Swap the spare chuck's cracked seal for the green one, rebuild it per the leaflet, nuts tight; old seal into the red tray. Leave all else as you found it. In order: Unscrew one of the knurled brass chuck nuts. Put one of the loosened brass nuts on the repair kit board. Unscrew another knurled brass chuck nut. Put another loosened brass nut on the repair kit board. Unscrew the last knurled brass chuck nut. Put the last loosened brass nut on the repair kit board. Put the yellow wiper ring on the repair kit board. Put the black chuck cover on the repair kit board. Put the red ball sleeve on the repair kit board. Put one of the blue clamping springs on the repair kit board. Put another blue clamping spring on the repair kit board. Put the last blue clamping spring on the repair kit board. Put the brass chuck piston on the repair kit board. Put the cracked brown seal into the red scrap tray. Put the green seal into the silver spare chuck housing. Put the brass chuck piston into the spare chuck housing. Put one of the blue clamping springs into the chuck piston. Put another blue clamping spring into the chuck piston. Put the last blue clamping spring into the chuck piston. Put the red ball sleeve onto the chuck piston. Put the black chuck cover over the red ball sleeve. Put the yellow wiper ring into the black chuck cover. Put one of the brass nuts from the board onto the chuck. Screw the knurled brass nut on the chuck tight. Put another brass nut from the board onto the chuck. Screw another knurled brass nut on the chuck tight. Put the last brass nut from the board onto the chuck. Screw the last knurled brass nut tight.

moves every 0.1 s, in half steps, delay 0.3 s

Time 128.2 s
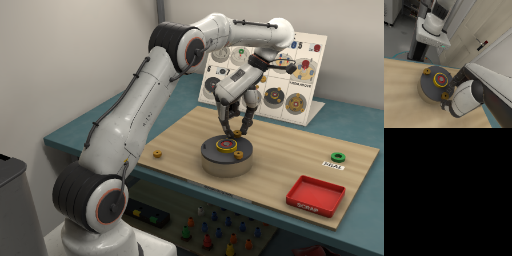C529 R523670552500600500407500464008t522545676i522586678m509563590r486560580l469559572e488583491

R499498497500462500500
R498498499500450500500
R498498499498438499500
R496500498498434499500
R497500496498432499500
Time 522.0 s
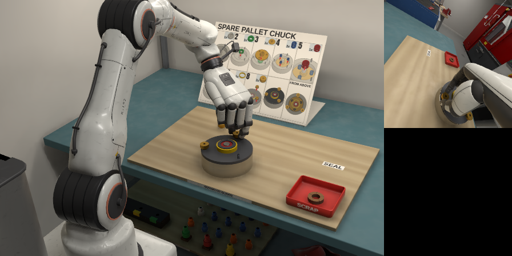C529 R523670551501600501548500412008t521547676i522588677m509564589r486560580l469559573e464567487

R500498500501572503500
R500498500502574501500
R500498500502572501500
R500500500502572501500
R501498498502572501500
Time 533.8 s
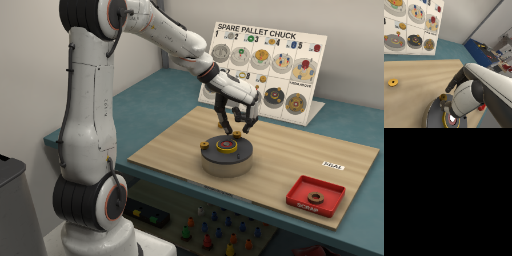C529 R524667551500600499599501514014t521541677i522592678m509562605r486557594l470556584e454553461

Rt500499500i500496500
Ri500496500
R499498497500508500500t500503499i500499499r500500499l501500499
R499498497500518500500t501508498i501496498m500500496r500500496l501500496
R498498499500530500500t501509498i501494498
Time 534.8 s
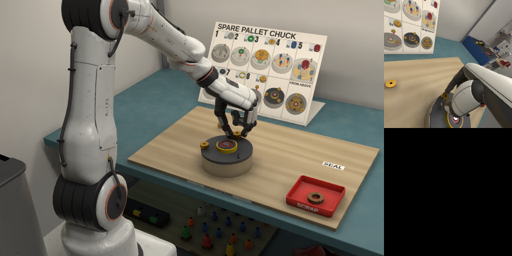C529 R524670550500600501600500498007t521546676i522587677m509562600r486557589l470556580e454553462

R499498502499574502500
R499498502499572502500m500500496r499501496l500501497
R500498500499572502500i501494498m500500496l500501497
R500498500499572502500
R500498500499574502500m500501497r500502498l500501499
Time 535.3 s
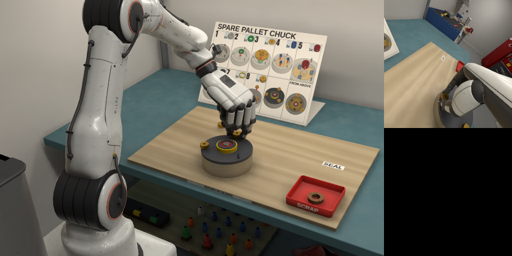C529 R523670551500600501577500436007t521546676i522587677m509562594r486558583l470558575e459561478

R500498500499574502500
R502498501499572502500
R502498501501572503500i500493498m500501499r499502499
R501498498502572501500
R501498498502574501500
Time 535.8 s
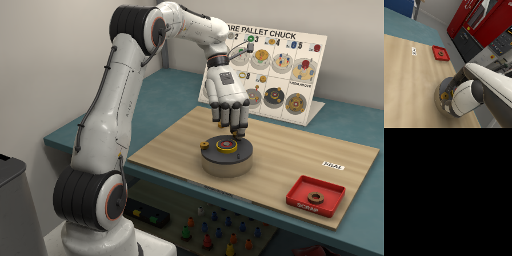C529 R523670551501600500519500402008t521546676i523588677m510563589r486560580l469560572e468573492

R502498501501572503500
R503498499501572503500
R501498498502572501500
R501498498504574502500
R501498498504572502500
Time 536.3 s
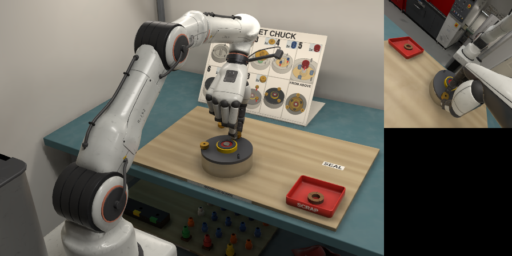C529 R523670552501600499453500411008t521547676i522588677m510564588r485561579l469560572e479584498

R501498498504568502500
R501498498504558500500
R501496498504548500500
R501496498504532502500
R501498498504520502500
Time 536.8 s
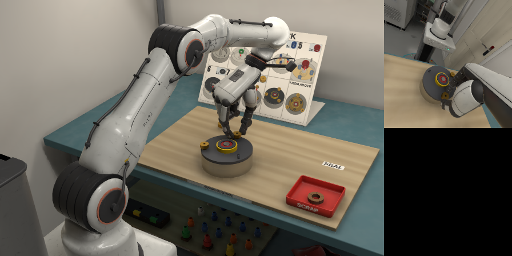C529 R523670552500600499409500458008t522547676i522587677m510564588r485561579l469560572e487585493

R500498500503510499500
hold
hold
Rt501505499i501495499
R499496497t500501500i500498500
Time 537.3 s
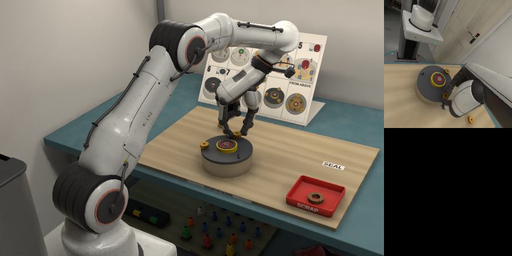C529 R524670552500600499402500480008t522547676i522588677m510564588r485561579l469560572e489581489

Rt500499500i500501500
Rt500499500i500501500
Rt500498500i500502500
Rt500498500i500502500
Rt500493500i500506500m500500503r500499502l500499502
Rt500493500m500498507r500498506l501497504
Rm500496508r501495507l501497508
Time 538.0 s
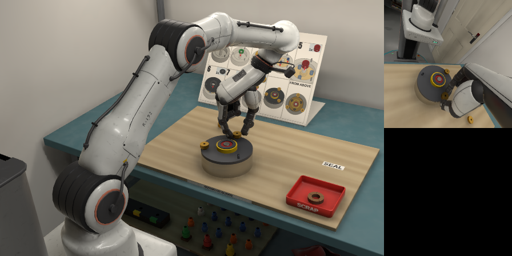C529 R524670552500600500402500480011t522544676i522590678m510564588r485561579l469560572e489581488

Ri499502500m499498511r500498508l501499504
R498496499500496500500m499498506r500500505l500500502
R498488499500486500500t500499500m500500503r500501505l500500502
R498482499500472500500m500500503r500500503
R499484497500450500500r500500503l501500502
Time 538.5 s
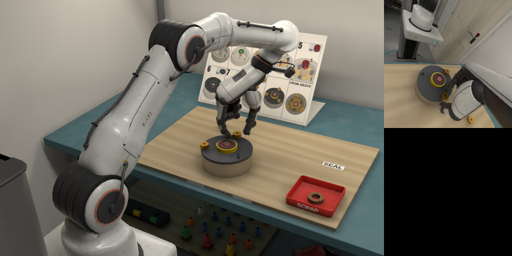C529 R524670552500600500402500480020t522537676i522597678m509560600r486557588l469557579e489581488

R499490497500432500500r500500502l501500502
R496496498498420499500m500501502l501500502
R496498498496412498500l500500502
R496500498496404498500m500502502l500499502
R497498496496398498500
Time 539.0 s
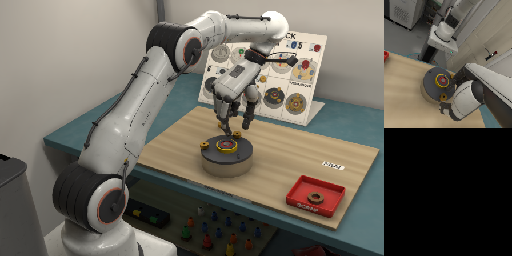C529 R524666552500600502420501440021t522537676i521597678m509560603r486558593l469556582e487583492

R497498496496394498500l501499501
R497496496496394498500
R498498495497392496500
R500496496499392497500
R499496497499394497500
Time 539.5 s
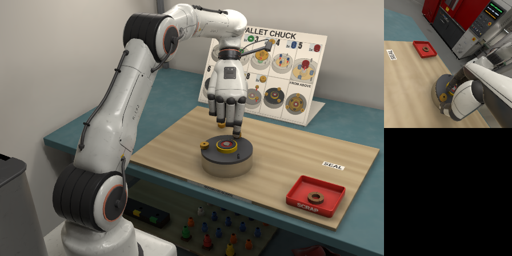C529 R523667551499600501501501400021t522537676i521597678m509562605r486558594l470555585e474578495

R499496497501394498500
R500496496501398498500
R500496496501400498500
R499496497501408498500t500505500i500494500
R499496497503420499500t500511500i501489500
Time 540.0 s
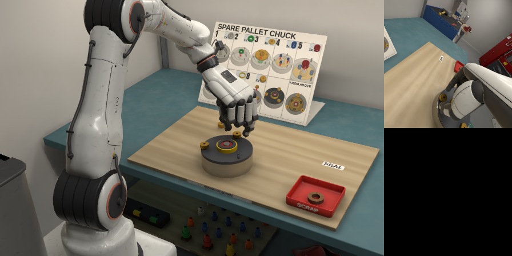C529 R524667551499600500585501447022t522537676i521597678m509562605r486557594l470555585e460561479

R499504497503438499500t499500500i500499500
R499514497504456500500t500504499i500496499m500500498r500500498l500500498
R501516498504476500500t500501500i500497500m499500500r500499500l501500500
R502510496503492499500i500496500r500500501l500500501
R499504497t500502501i500497501l500500501
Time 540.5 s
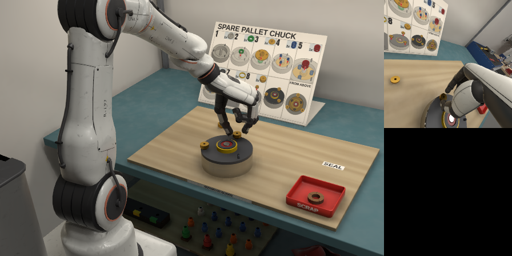C529 R524668550500600499598501518013t521542676i522591678m509562605r486557594l470555585e454552460

Rt500501500i500499500
R498498499501506498500t500504498i500495498m500500497r500500497l500501497
R500498500501514498500t501506498i501493497m500500495r500500496l501501496
R500498500500524500500r500500496
R498498499500536500500t501508499i501493499m500500495r500500496l501501496
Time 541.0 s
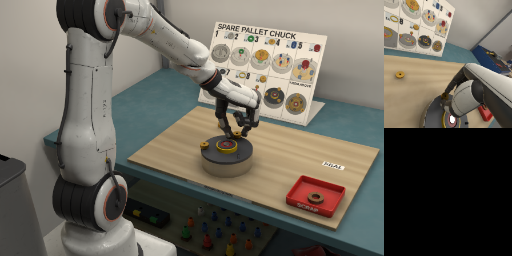C529 R524670550500600500597500524009t522544677i522588678m508562605r486557594l470555585e454552458

R498498499500550500500m500500496r500500496
R498498499500562500500i501493498m500500496r500500496l501501497
R498498499500570500500m500500496r500501496l500501497
R498498499499572502500
R498498499497574501500t502507498m500500496r499501496l500501497
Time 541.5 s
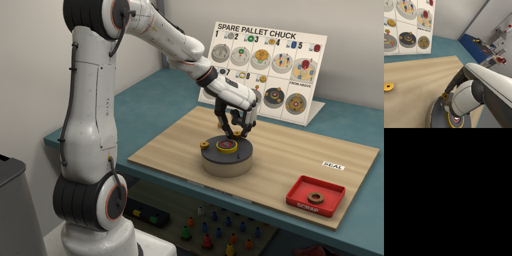C529 R524670550500600501600500491008t521545676i522586678m509563598r486557587l470557578e455554464

R499498502497572501500m500500496r499501496l500501497
R499498502499574502500
R500498500499572502500m500501497r500502498l500501498
R500498500499572502500
R500498500499574502500
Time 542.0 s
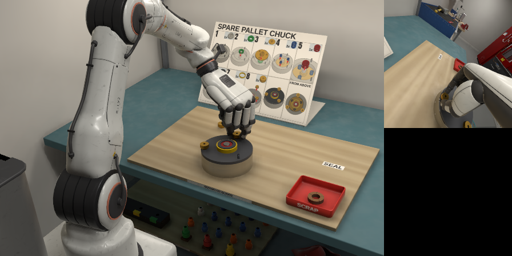C529 R523670551501600501571500430008t520546676i522587678m509563592r486559581l469559574e460562480

R500498500499572502500t503507498m500500499r499502499
R502498501502572501500
R502498501502574501500
R502498501501572503500
R502498501501572503500
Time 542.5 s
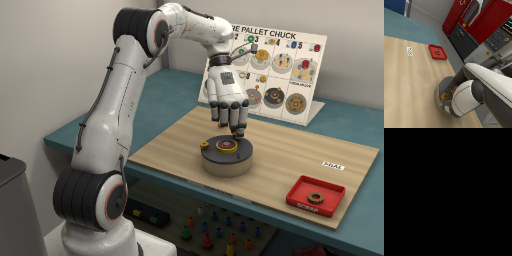C529 R523670551501600500511500401008t521546676i522587678m509564589r486561580l469560572e470574493

R503498499502572501500
R503498499502572501500
R503498499504572502500
R501498498504572502500
R501498498504570502500
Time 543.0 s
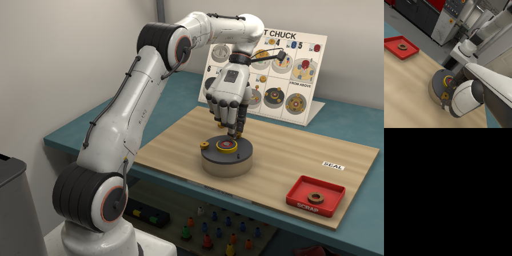C529 R523670551501600499446500416008t522546676i522587678m509564589r485561580l469560572e481584497

R503498499502562501500
R501496498504550502500
R501496498504538500500
R501496498504526500500
R501498498503514499500
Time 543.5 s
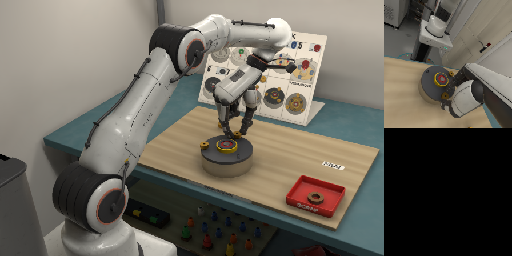C529 R523670552500600498407499464008t522546676i522587678m509564589r485561580l469560572e488585492

R501498498503506499500
hold
hold
Rt501504499i500495499
Rt500501500i500499500
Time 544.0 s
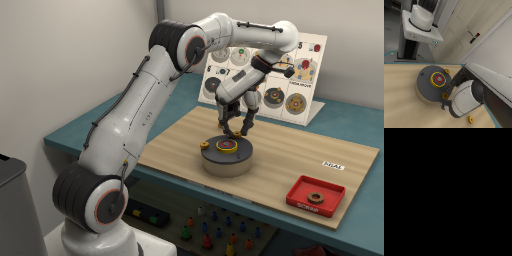C529 R524670552500600499402500480008t522546676i522587678m509564589r485561579l469560572e489581489

Rt500499500i500501500
R499498497t500498500i500501500
Rt500498500i500502500
Rt500497500i500502500
Rt500494500i500507499m500500503r500499502l500499502
Rt500494501i499506500m500496506r500500505l501497507
Rm500498510r500498505l501498505
Rt500497500m500500505r501495506l501498507
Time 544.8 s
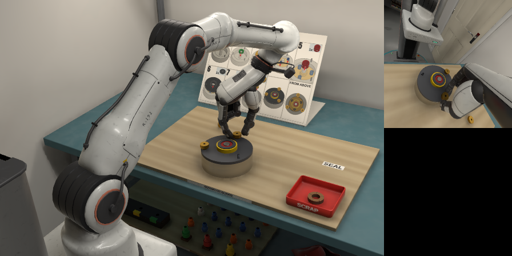C529 R524670552500600500402500480013t522543676i522591678m509564589r485561580l469560572e489581488

R498494499500496500500m500500504r501496506l500500504
R498486499500486500500t500499500m500500503l500500504
R498482499500472500500m500500503r500500503l501500502
R498484499500454500500m500500503r500500503l501500502
R496490498500438500500m500500503l501499502
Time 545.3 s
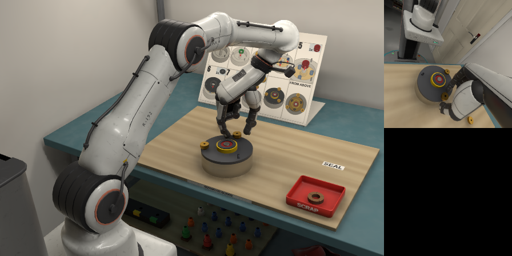C529 R524669552500600500402500478021t521537676i522597678m509561598r486556589l469557581e489581488

R496496498498422499500m500500503r500501502
R496500498496412498500m500501503r499501502
R496500498496406498500
R497500496496404498500m499501502
R497498496496406498500
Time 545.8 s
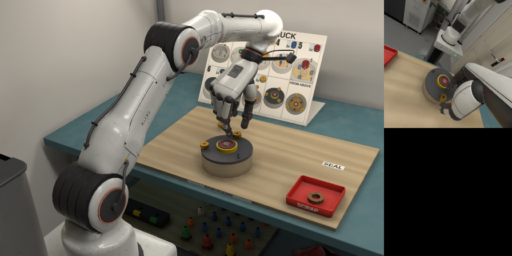C529 R523666552500600502429501430021t521536677i522596678m509561603r486557593l470556584e485584494

R499498497496404498500
R500496496496404498500
R500496496499406497500t500504500i500496500
R499496497499418497500t500509500i500491500
R497500496499432497500t500502499i500497499
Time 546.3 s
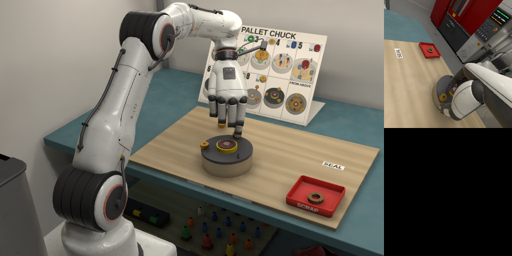C529 R523667551499600501510501401021t521536677i522597678m509561605r486557594l470556584e473577494

R499510497501452498500t500507498i500492498m500500498r500500498l500500498
R499516497501470498500t500503500i500496500m500500501r501500500l501500500
R499514497500484500500t500501501i500498501
R499508497t500501501i500503501r500500501
Rt500502499i501497499m500500499r499500499
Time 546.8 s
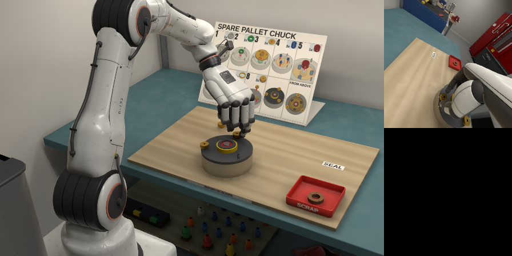C529 R523668551500600500567500425010t522544675i522588677m509562604r486557593l469556583e462564484

R499500497501502498500t501510497i501488497m500500496r499500496l500500497
R499498497501510498500t501514496i502484496m500499495r500500496
R498498499500518500500m500500495r500500496l501501496
R500498500500530500500m500500495r500500496l501501496
R498498499500540500500m500500495r500500496
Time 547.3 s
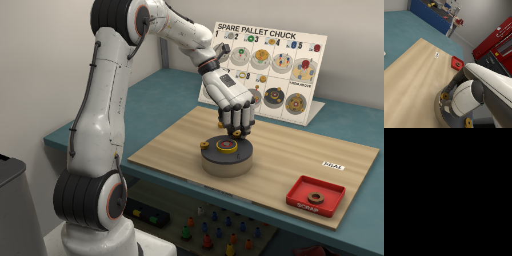C529 R523670551500600500569500428007t522546676i522586678m509562603r486557591l470556582e461564483

R498498499500550500500m500500496r500501496l500501497
R498498499502556501500m500500496r500501496l500501497
R500498500501558503500t503514496m500500496r500501496l500501497
R500498500501558503500m500500496r500501496l500501497
R500498500500558500500m500501496l500501497
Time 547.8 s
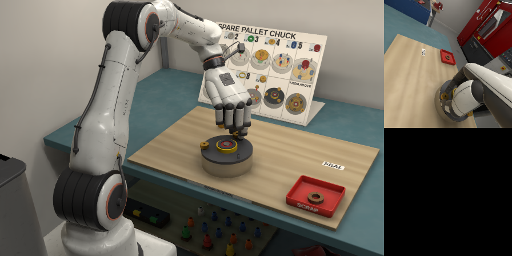C529 R523670551501600500538500408006t521546676i523586678m509562596r486557585l470557577e465569489

R500498500500560500500r499502498
R500498500502558501500
R500498500502558501500t502512497m500501499r499502499
R500498500502560501500
R500498500502558501500
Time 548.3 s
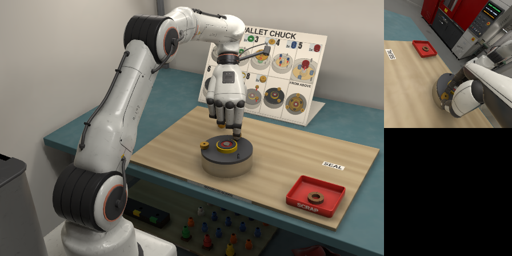C529 R523670551501600499484500401007t521547676i523586678m509563590r486559580l469559573e474579496

R500498500504558502500
R500498500504558502500t505513496i501486495r500501499
R503498499502558501500
R504498497502556501500
R505498496503552499500
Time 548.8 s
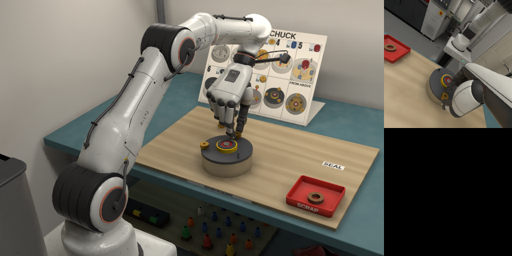C529 R523670552501600500434500425007t519547676i523586678m509564589r485560580l469559572e483585497

R505496496503544499500
R504496493503532499500
R504498493503522499500t508512497
R504498493503516499500
R504498493503514499500
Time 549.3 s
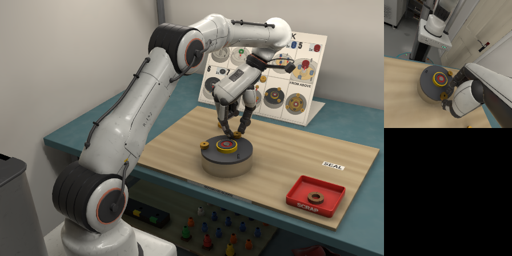C529 R523670552500600499407500464005t518547675i522585677m509564589r486561580l469559572e488584492

R505498491503514499500
R504498493502512501500
hold
hold
R499498497500500500500
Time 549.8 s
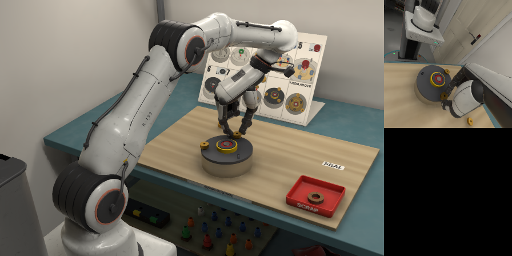C529 R523670552500600500402500478006t519547675i522585677m509564589r486561580l469559572e489582489

hold
hold
Rt508513497i501489497
Rt506510498i501491498
R502498492t502504499i500497499
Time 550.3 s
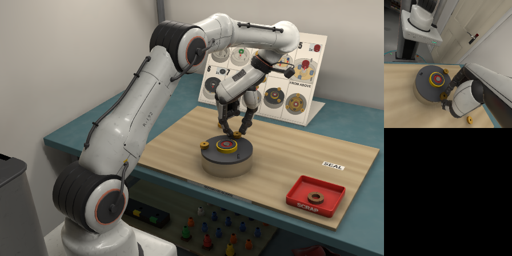C529 R523670553499600500402499480006t520547676i522585677m509564589r486561580l469559572e489582489

R503498490499500497500t500499500i500500499
Ri500501500
R501500494501498498500t501498500i500501500
Rt501498500i500501500
Rt501495500i500505500m500500502r500499501l500499501
Rt501493500i499509500m500499507r500500505l500498505
Rt501494500m500499505r501498505l500498504
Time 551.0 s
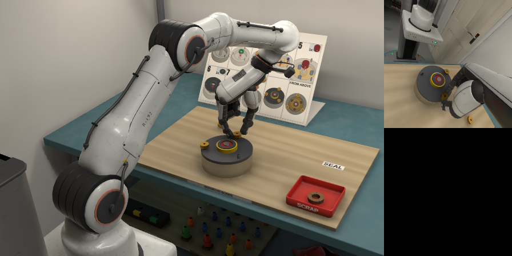C529 R523670552500600500402500480010t519544676i522588678m509564589r486561580l469559572e489581488

Rt501496500m500499510r501498509l501498508
R499496497i500501500m500501506r500498507l501500505
R499490497500490500500m500501506r499500505l501500504
R499482497500476500500t501500501m499500503r499500503l501500502
R498482499500458500500m499500503r500500503l500500502
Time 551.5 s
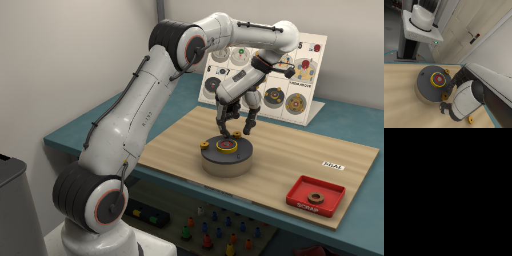C529 R524670552500600500402500480021t520537676i521597678m509562599r487558588l469556579e489581488

R498488499498442499500m500500503l500500502
R496494498498426499500m500500503r500499502l500499502
R496498500498414499500l501499501
R496500498498406499500
R496500498496404498500t500502500l501500500
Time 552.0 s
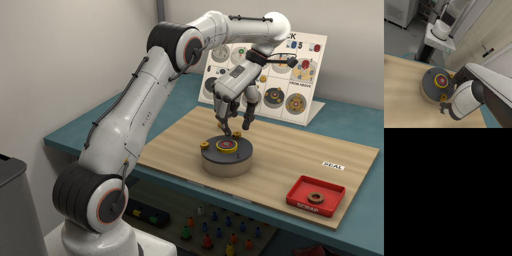C529 R524667551500600501416500446022t521537677i522597678m509562604r486558593l469556584e487583492

R496498495496412498500t500506500i500494500
R497498496496426498500i500489500
R499506497496442498500t500505500
R499516497499460497500t500505500i500495500
R499516497499478497500t500505500i500498500
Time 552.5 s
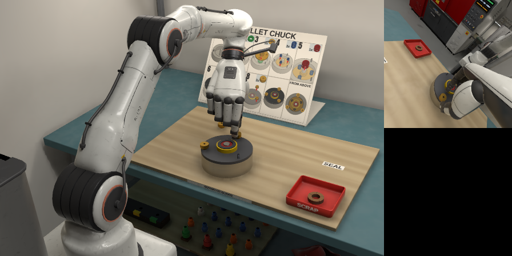C529 R523667551499600501484501401016t521540677i522594678m509562605r486557594l470556584e476580496

R499510497t500503499i500497499m500500499r500500499
Rt500506498i501492498m500500496r500501496l500500497
Ri501491498m500499495r500500496
R499500497500506500500t501509498i502489498m500500495r500500496l501501496
R498500499500514500500t501510497i502489497m500500495r500500496l501501496
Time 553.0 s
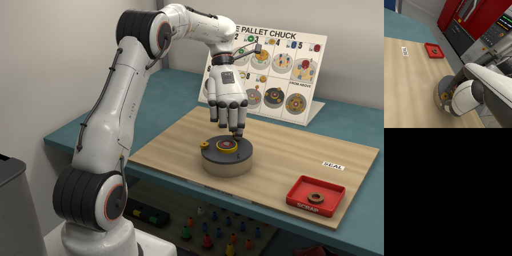C529 R523670551500600500510500401008t521545677i522587678m509562605r486557594l470556584e471576494

R500500500502524501500t501511497i502489497m500500496r500500496
R500500500502536501500t501512497i501488496m500500496r500501496l500501497
R500500500500548500500t502512497i501487496m500500496r500501496l500501497
R500500500500554500500t504511497m500500496r500501496l500501497
R500500500502558501500i502489497m500500496r500501496l500501497
